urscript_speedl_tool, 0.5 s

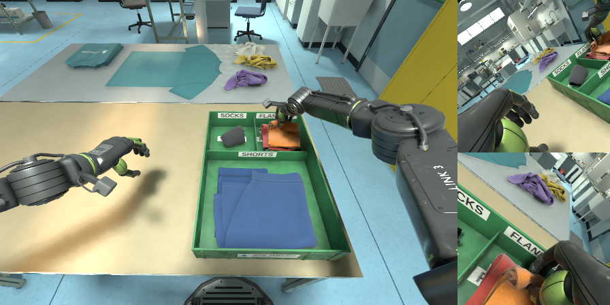R 212 544 610, 0 100 2, 2 -2 100, 6, tips 13 39 123, 21 60 126, 4 61 126, -13 54 122, -28 56 109. L -246 429 320, 17 94 30, -24 34 -91, 40, tips 15 -19 124, 21 -74 125, 4 -75 125, -13 -75 122, -28 -77 109. Base. Head 0 50. Camera 1438, 0 77 64, 100 0 0

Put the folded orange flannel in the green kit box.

speedl(in_tool([0.002, 0.024, 0.020, 0.05, 0.00, 0.00]), a=5) # right
rq_move(255) # right
set_thumb([0.000, 0.000, 0.000]) # right
set_index([0.000, 0.000, 0.000]) # right
set_middle([0.000, 0.000, 0.000]) # right
set_ring([0.000, 0.000, 0.000]) # right
set_little([0.000, 0.000, 0.000]) # right
speedl(in_tool([0.000, 0.000, 0.000, 0.00, 0.00, 0.00]), a=5) # left
rq_move(148) # left
set_thumb([0.000, 0.000, 0.000]) # left
set_index([0.000, 0.000, 0.000]) # left
set_middle([0.000, 0.000, 0.000]) # left
set_ring([0.000, 0.000, 0.000]) # left
set_little([0.000, 0.000, 0.000]) # left
set_base([0.000, 0.000, 0.000])
set_head([0.00, 0.00])
